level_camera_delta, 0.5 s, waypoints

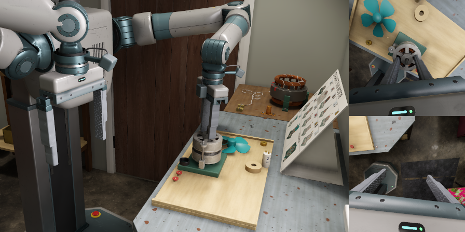R -191 372 701, 0 100 0, -54 0 -84, 128. L 127 502 1071, -1 100 1, 35 1 -94, 45. Base. Camera 635, 1 39 92, 100 -4 0

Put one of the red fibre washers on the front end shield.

R500500500 L456472465500481500500 B500500500
